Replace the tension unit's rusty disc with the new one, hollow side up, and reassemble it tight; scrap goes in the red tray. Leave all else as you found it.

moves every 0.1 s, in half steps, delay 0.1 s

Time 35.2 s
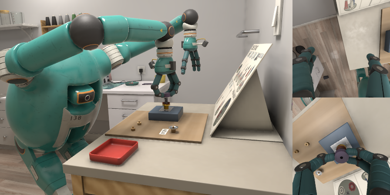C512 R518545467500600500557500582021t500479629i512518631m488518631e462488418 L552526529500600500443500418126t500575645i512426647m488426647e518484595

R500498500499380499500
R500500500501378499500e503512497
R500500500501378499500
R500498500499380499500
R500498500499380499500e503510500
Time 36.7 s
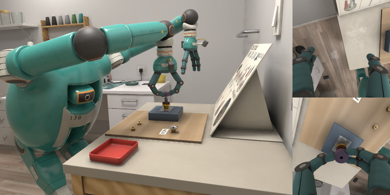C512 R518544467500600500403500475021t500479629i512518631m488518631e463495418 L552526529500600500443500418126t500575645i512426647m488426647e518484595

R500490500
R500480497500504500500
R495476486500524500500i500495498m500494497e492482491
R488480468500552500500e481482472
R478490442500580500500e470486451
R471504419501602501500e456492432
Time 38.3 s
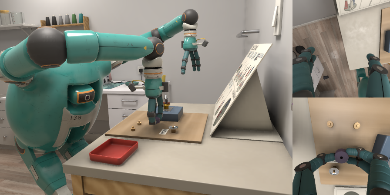C512 R506561434499600500526500597021t500479629i512518631m488518630e445497392 L552526529500600500443500418126t500575645i512426647m488426647e518484595

R499514501
R500504500
R500500500
hold
Rt500504498i500496498m500495497
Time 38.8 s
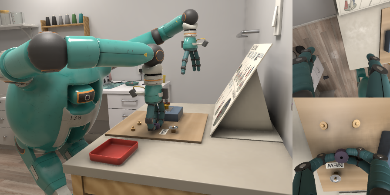C512 R506564434500600500532500595021t500479629i512518631m488518630e445499391 L552526529500600500443500418126t500575645i512426647m488426647e518484595

Rt500501499i500499499m500498499
Rt500499500i500501500m500501500
Rt500498500i500502500m500502500
R500498500500498500500t500497500i500504500m500504500
R500490500500500500500t500496500i500505500m500505500
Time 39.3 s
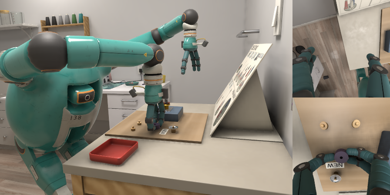C512 R506564434500600500531500595026t500477630i512520631m488520630e445499391 L552526529500600500443500418126t500575645i512426647m488426647e518484595

R500478500t500496500i500506500m500506500
R500458500t500498500i500504500m500504500
R501442504
R507432520500494500500e507460517
R516430542500484500500
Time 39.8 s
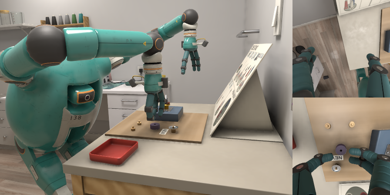C512 R507552436500600500530500595034t500473629i512525631m488525630e445493393 L552526529500600500443500418126t500575645i512426647m488426647e518484595

R524438564500468500500
R530450580500452500500
R533460588500434500500
R534472590499422499500
R532488581499428499500e542496569
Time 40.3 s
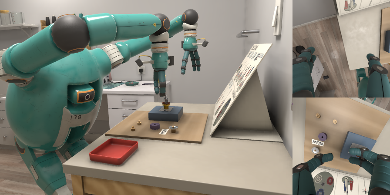C512 R514540454500600500489500599035t500473629i512525631m488525630e455489405 L552526529500600500443500418126t500575645i512426647m488426647e518484595

R524500567500442500500e531500556
R514510541500460500500e519506534
R509514519501476499500
R504512504501490499500
hold
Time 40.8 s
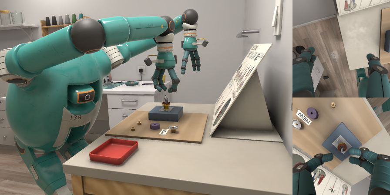C512 R519541466500600500450499587035t500473629i512525631m488525630e462490418 L552526529500600500443500418126t500575645i512426647m488426647e518484595

R500500500
hold
Rt500507500i500495500m500496500
R500504500i500489500m500490500
R500508500i500493500m500490500
R500510500t500503500i500495500m500495500
R500510500i500497500m500497500
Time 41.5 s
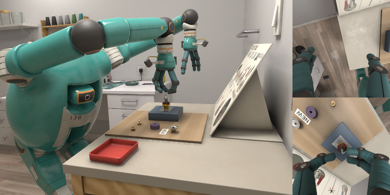C512 R519542466500600500450500587021t500480630i512518631m488518631e462490418 L552526529500600500443500418126t500575645i512426647m488426647e518484595

R500512500t500501500
R500512500t500503500
R500510500t500500499
R500510500t500502498i500497498m500497499
R499510501t500501500i500499500m500499500
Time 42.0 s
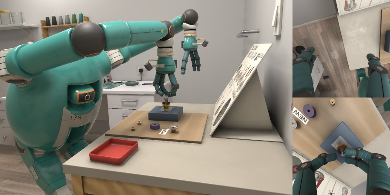C512 R519545466500600500450500587016t500482629i512515631m488515630e463492417 L552526529500600500443500418126t500575645i512426647m488426647e518484595

R500510500t500503499i500497499m500498499
R500510500t500502501i500501501m500501501
R500510500i500501500
R500510500
R500510500
